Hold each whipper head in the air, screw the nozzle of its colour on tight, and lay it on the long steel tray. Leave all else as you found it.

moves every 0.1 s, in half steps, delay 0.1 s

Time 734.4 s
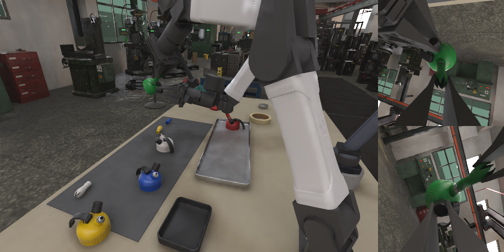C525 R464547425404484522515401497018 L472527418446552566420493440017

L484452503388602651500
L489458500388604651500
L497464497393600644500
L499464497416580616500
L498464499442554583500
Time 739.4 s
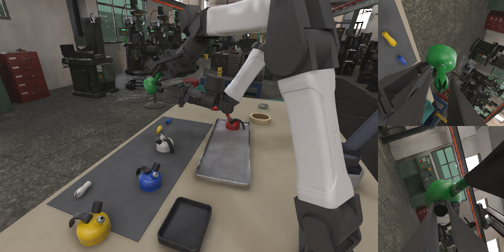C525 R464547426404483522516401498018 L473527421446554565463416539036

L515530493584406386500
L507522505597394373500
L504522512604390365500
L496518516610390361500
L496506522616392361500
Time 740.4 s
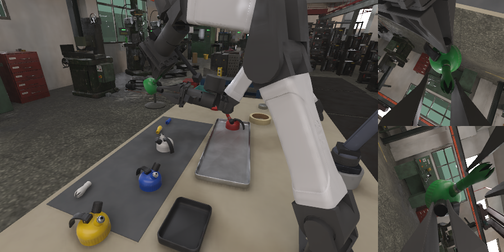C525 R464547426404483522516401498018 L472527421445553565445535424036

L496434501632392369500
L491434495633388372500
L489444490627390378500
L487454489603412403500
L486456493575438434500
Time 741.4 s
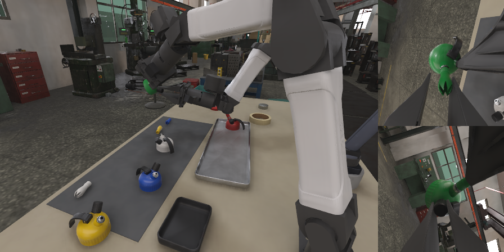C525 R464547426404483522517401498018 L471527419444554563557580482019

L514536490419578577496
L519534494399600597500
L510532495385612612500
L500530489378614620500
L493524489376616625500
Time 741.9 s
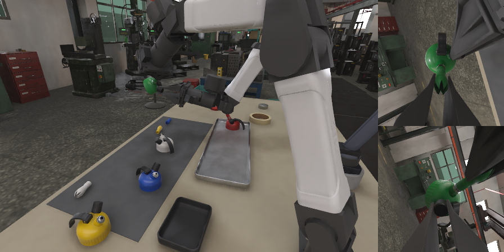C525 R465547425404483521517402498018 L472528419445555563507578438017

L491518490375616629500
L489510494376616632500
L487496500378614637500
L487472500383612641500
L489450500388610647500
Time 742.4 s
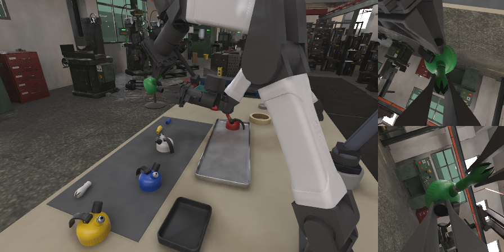C525 R465547425404483521517402498018 L471527420445554563429509430017

L490442503387610648500
L494442506389610649500
L501450503389610647500
L508454501394606640500
L508456501417584612500
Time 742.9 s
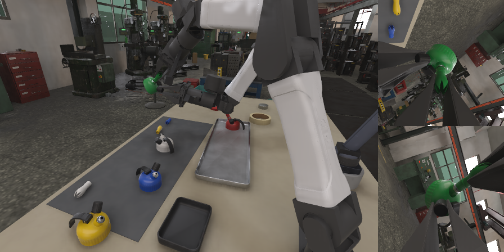C525 R465547425404483521517402498018 L472527420445553564431428500017

L508456503444558580500
hold
hold
L518482492518484485519
L528506482543454445500
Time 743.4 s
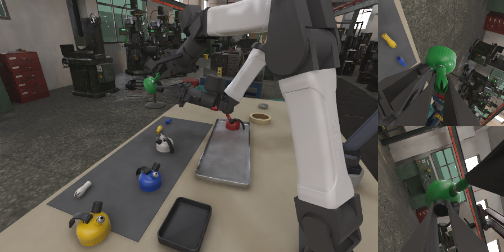C525 R465547425404483522517402498018 L472526420445554564465416541017

L527520484569424410500
L520526492588406385500
L509516505601394375500
L503524516608392367500
L495528519612392362500
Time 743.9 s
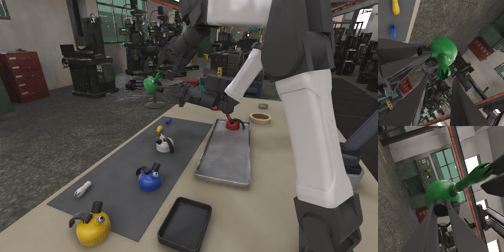C525 R465547425404483521517402498018 L474524420445551566426433490036

L494518521616394361500
L501492515622396363500
L509468510627396365500
L510458508630398364500
L507454505632398365500
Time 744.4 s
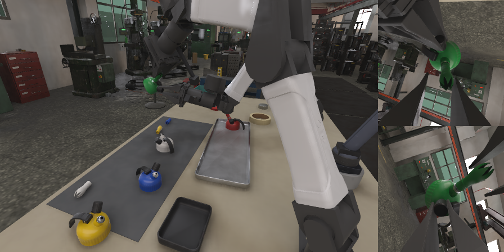C525 R465547425404483521517402498018 L472526421443551565433517428036

L504444501634396365500
L497434501635394368500
L495442496634390370500
L493454489628392376500
L493460489603412403500
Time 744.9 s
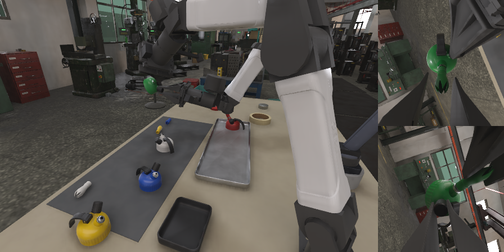C525 R465547425404483521517402498018 L472526419443553563514582444036

L490460492577438434500
hold
hold
L503490492488514517478
L517528489446546544500
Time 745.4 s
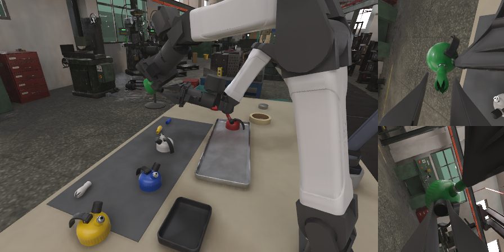C525 R465547425404483521517402498018 L471526419443553563556581483036

L523540489414578573500
L521534495396600594500
L512534496383610607500
L501532492376614615500
L495526490373616622500
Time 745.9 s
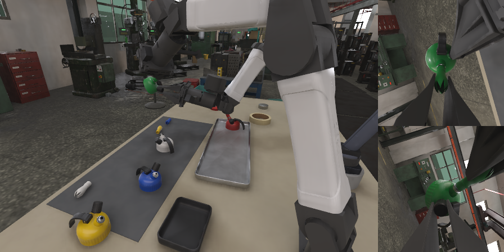C525 R465546425404482521518402498018 L472527419444554563507579439017

L493520491373616628500
L491512495374616631500
L487500500375616635500
L489476502380612639500
L490452505384610645500
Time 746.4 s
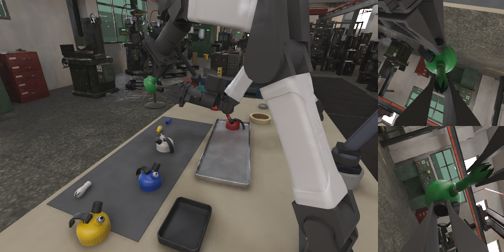C525 R465546425404482521518402498018 L472527419444554563429509430017

L491444507386610646500
L494442511388610647500
L502450507386610646500
L510454502392608640500
L513454500415586612500
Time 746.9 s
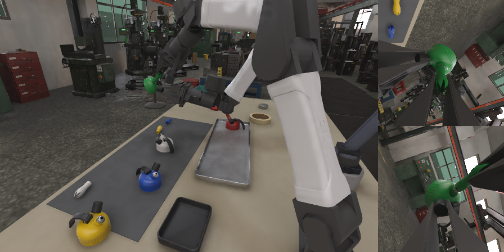C525 R465547425404482522518402498018 L472526420444553563431428500017

L510454502444560580500
hold
hold
L521494501515488482519
L531526496539458440500
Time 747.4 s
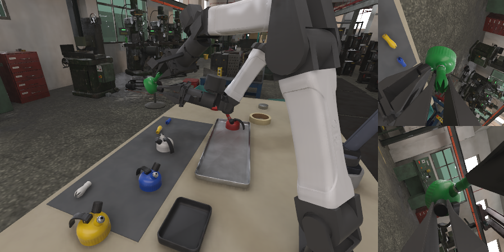C525 R465547425404482521518402498018 L473526420444554563466416542019

L530532494566428407500
L519526494586406384500
L509526503599394374500
L505530510606390366500
L495524513611390364500
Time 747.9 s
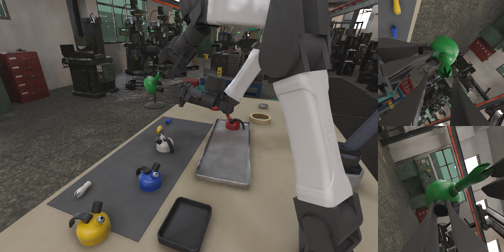C525 R465547425404482522518402498018 L475524420445553565426434491036

L493508519617390364500
L498484516623392366500
L504466512627394365500
L505462508629396366500
L504458506632396365500
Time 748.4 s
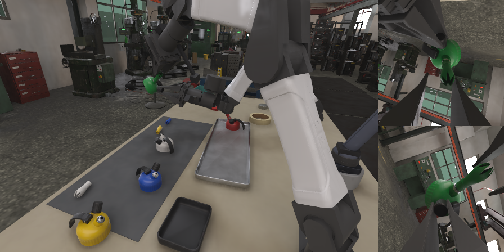C525 R465547425404482522518402498018 L472524421443551564432516428036

L504452501634396365500
L499438502637392369500
L495440496635388372500
L493448491629390379500
L491454490605412404500
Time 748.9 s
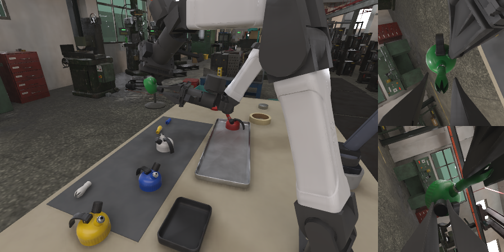C525 R465547425404482521518402498018 L472526419443554562514581443036

L490456492577436434500
hold
L488452498
L494460494518492498478
L508498490482522521500
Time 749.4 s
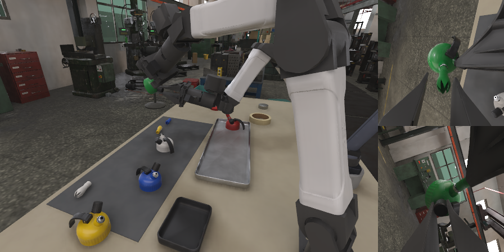C525 R465547425404482521518402498018 L472525419443553562556581482036

L519534488446552544500
L516534486418578575500
L513534488394598598500
L507532492382610610500
L498528489376614619500
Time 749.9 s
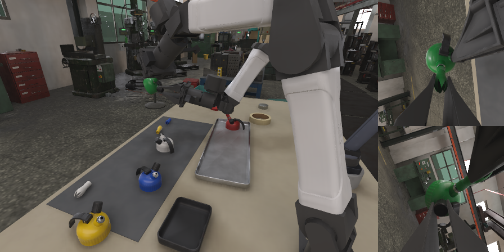C525 R465547425404482520518402498018 L473527418444555562524582449017

L493522491374618625500
L490514492375618627500
L486506497376616632500
L484496503379616635500
L486472503383614641500
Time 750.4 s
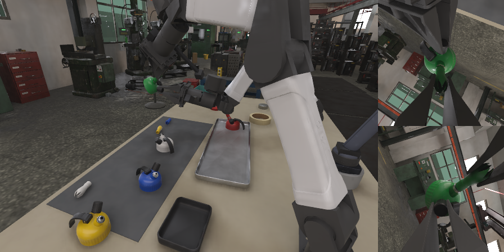C525 R465546425404482521518402498018 L472527419444555562440526424017

L488450504386612646500
L491442507389610647500
L494442511389610647500
L502448507388612645500
L511452506393608638500
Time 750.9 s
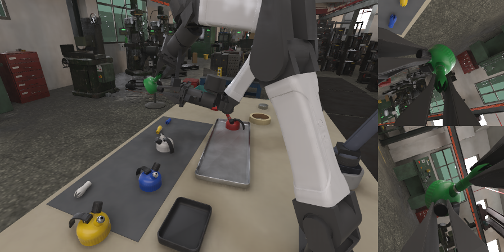C525 R465547425404482522518402498018 L472526420444554563423439483017

L513456505415586612500
hold
hold
L510458508
L512466507500510513519
